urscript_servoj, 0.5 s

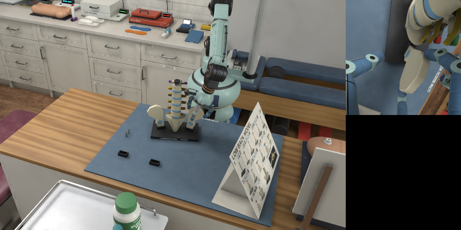R joints -14 27 105 -24 51 -147, 474 40 153, 1 -31 -95, -100 4 -2, 77, tips 0 -43 146, 43 22 146, -43 21 147. Torso joints 321. Base. Camera 1752 383 1054, -77 -28 -57, -36 93 3
servoj([-0.2437, 0.4650, 1.8333, -0.4176, 0.8905, -2.5729])
rq_move(117)
set_thumb([0.000, -0.043, 0.146])
set_index([0.043, 0.022, 0.146])
set_middle([-0.043, 0.021, 0.147])
set_torso([0.321])
set_base([0.000, 0.000, 0.0000])

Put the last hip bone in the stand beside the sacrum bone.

servoj([-0.2386, 0.4797, 1.8341, -0.4119, 0.8744, -2.5778])
rq_move(143)
set_index([0.035, 0.020, 0.146])
set_middle([-0.035, 0.020, 0.146])
